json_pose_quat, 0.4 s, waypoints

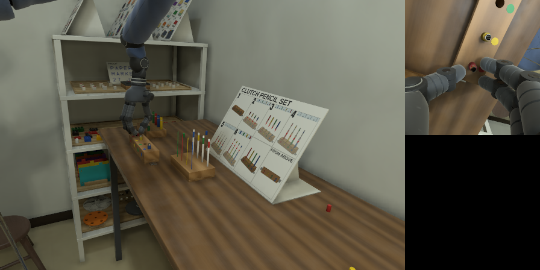R 648 118 71, -11 -8 -99, -98 -16 12, 20, tips 0 -22 176, 15 20 178, -15 20 178. Base. Camera 178 -846 412, 62 72 -32, 77 -64 5
{"arm": {"position": [0.648, 0.118, 0.071], "rotation": [0.067, 0.761, -0.645, -0.014], "gripper": 0.020, "thumb": [0.000, -0.022, 0.176], "index": [0.015, 0.020, 0.178], "middle": [-0.015, 0.020, 0.178]}, "base": [0.000, 0.000, 0.000]}

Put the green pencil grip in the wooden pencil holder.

{"arm": {"position": [0.657, 0.126, 0.101], "rotation": [0.057, 0.762, -0.645, -0.011], "thumb": [0.000, -0.021, 0.176], "index": [0.015, 0.021, 0.179]}}
